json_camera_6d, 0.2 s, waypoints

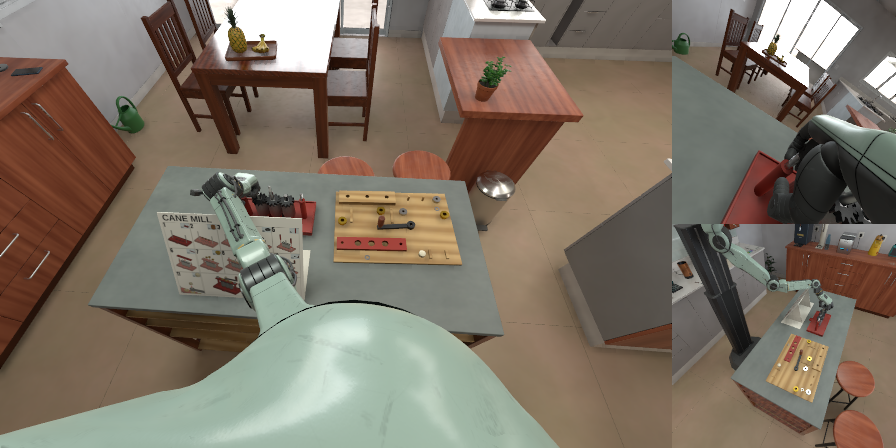R -333 -88 1024, -5 51 86, 15 -85 51, 14, tips 22 33 129, 23 80 130, 8 52 89, -14 49 85. Base. Head 11 56. Camera 906, 0 -56 -83
{"arm": {"position": [-0.333, -0.088, 1.024], "rotation": [-0.988, -0.151, 0.036, 0.148, -0.847, 0.510], "gripper": 0.014, "thumb": [0.022, 0.033, 0.129], "index": [0.023, 0.080, 0.130], "middle": [0.008, 0.052, 0.089], "ring": [-0.014, 0.049, 0.085]}, "base": [0.000, 0.000, 0.000], "head": [0.191, 0.976]}

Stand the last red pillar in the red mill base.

{"arm": {"position": [-0.332, -0.102, 1.003], "rotation": [-0.988, -0.151, 0.035, 0.148, -0.848, 0.510], "gripper": 0.014, "thumb": [0.022, 0.032, 0.129], "index": [0.022, 0.081, 0.131], "middle": [0.008, 0.052, 0.089], "ring": [-0.014, 0.049, 0.083]}, "base": [0.000, 0.000, 0.000], "head": [0.190, 0.975]}
